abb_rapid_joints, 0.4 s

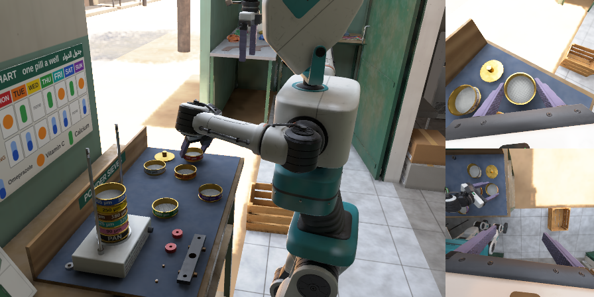R joints 166 53 -138 81 126 -115 17, 373 -415 1279, 0 0 -100, 0 -100 0, 128. L joints 92 -9 -108 76 66 -49 58, 520 -202 915, 44 -37 -82, -65 -76 0, 82. Torso joints 386. Base. Camera -41 1078 1596, 29 -86 -43, -94 -33 3
T_ROB_R: MoveAbsJ [165.7,52.5,-138.0,80.5,125.6,-115.1,17.4], vmax, fine, tool0;
T_ROB_R: g_MoveTo 128.0;
T_ROB_L: MoveAbsJ [92.2,-8.6,-108.4,76.1,65.9,-49.5,58.4], vmax, fine, tool0;
T_ROB_L: g_MoveTo 81.9;
Set_torso [385.8];
Set_base [0.0,0.0,0.0];

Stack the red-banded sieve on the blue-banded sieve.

T_ROB_R: MoveAbsJ [165.8,52.5,-138.0,80.6,125.6,-115.0,17.5], vmax, fine, tool0;
T_ROB_L: MoveAbsJ [101.1,2.1,-105.9,91.7,68.5,-54.5,63.8], vmax, fine, tool0;
T_ROB_L: g_MoveTo 72.0;
Set_base [-0.1,0.0,0.0];
